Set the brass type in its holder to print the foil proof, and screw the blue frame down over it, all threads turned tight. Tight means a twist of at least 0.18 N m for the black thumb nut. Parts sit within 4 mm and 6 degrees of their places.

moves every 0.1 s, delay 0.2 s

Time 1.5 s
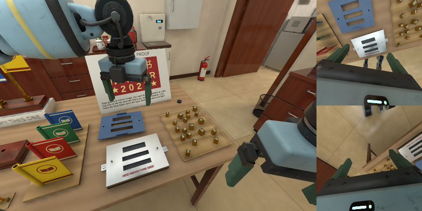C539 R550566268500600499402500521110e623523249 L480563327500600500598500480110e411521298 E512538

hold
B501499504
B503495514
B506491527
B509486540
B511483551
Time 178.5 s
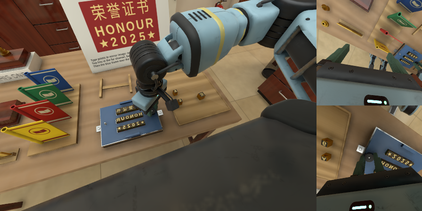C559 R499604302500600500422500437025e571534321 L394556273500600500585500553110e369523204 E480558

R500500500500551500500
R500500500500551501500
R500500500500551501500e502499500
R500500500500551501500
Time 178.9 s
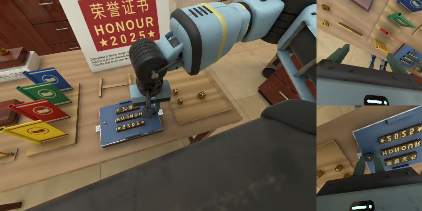C559 R499603302500600500400500500025e571532320 L394555273500600500585500553110e369523204 E480558

R500500500500550501500e501495500
R500499500500550501500
R500499500500551501500
R501499500500551501500
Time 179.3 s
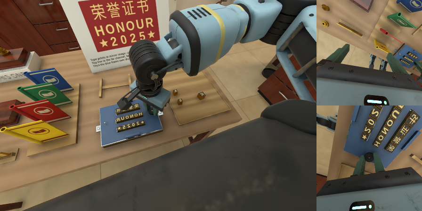C559 R498604302500600500428500570025e571532320 L394556273500600500585500553110e369523204 E480558

R501499500500551501500e501496498
R501499500500551500500
R501499500500551500500
R501499500500551500500e501498500
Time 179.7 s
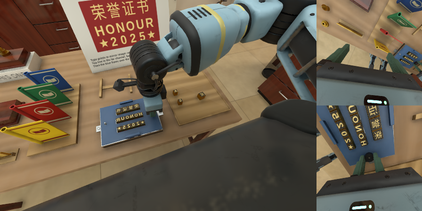C559 R498604302500600500498500600025e571531320 L394556273500600500585500553110e369523204 E480558

R501499500500551500500
R501499500500551501500e500495499
R501499500500551501500
R501499500499550500500
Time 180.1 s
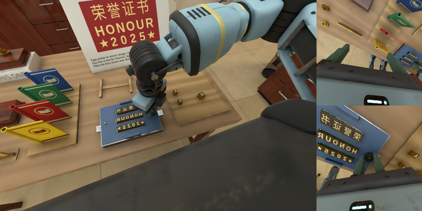C559 R498604302500600500569500572025e571530320 L394556273500600500585500553110e369523204 E480558

R501499500499550500500e498496499
R500499500500551501500
R500499500500551501500
R500499500500551501500e499496499
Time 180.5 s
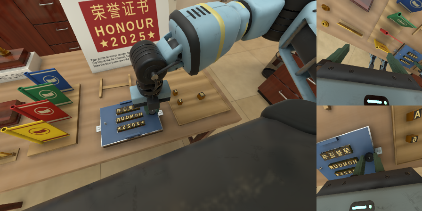C559 R498604302500600500600500504025e570529320 L394556273500600500585500553110e369523204 E480558

R500499500499551501500
R500499500500551501500
R500499500500539501500
R500499500500519500500
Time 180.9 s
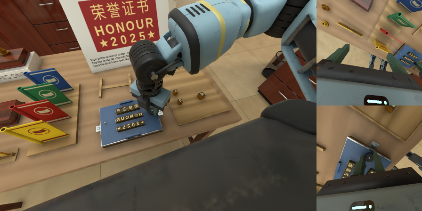C559 R498604302500600500574500433025e570528320 L394556273500600500585500553110e369523204 E480558

hold
hold
R500499500500500500511
hold
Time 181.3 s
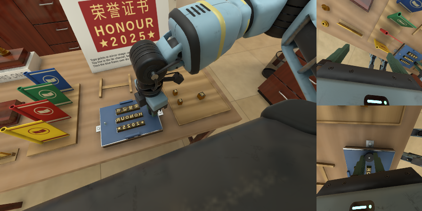C559 R498604302500600500553500416025e570528320 L394556273500600500585500553110e369523204 E480558

hold
hold
R500500500500496500500e501497500
R500500500500478500500e501499500
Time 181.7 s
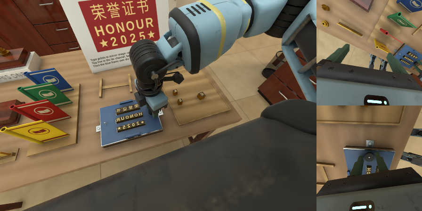C559 R498604302500600500553500415036e570528320 L394556273500600500585500553110e369523204 E480558

R500501500500459500500
R500501500500451499500e501503501
R500499500501449500500
R500500500500449500500
